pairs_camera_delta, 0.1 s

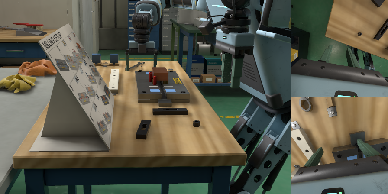R -19 -128 1543, -2 96 29, 100 0 7, 110. L 213 -42 864, -2 96 29, -21 -29 93, 44. Base. Camera 375, 2 -95 -30

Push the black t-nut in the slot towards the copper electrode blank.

R: position x=+1 y=+1 z=-5 rotation rx=-0.5 ry=+0.0 rz=+0.0 | L: position x=+0 y=+0 z=+0
